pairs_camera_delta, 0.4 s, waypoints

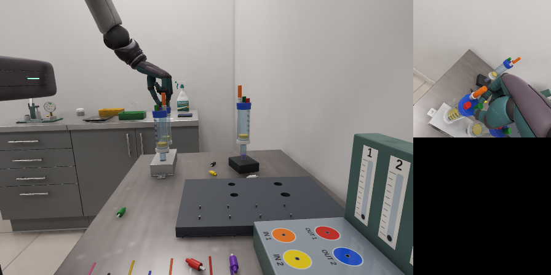R -149 -122 812, 8 97 24, 99 -10 6, 2, tips 15 34 124, 16 59 125, 6 43 73, -10 40 65, -21 39 59. Base. Camera 290, -3 -97 -23

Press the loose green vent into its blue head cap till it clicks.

position x=+0 y=-3 z=-1 grip=-2 thumb thumb_x=+1 thumb_y=+5 thumb_z=-1 index index_x=+1 index_y=-6 index_z=-1 middle middle_x=+0 middle_y=+0 middle_z=-5 ring ring_x=+0 ring_y=+0 ring_z=-4 little little_x=+0 little_y=+1 little_z=-4 | base forward=-1 left=+0 turn_left=+0.0
